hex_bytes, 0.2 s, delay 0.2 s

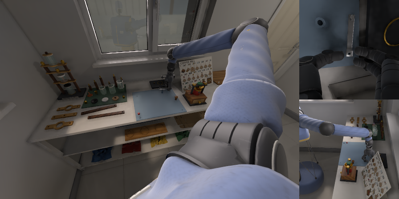R 187 603 862, -1 100 7, -10 -7 99, 22, tips 0 -24 159, 15 21 160, -15 21 160. Base. Camera 627, 0 66 75, 100 0 0

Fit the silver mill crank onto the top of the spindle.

8017F482E800800800D9E800800800800800800800800800800800800
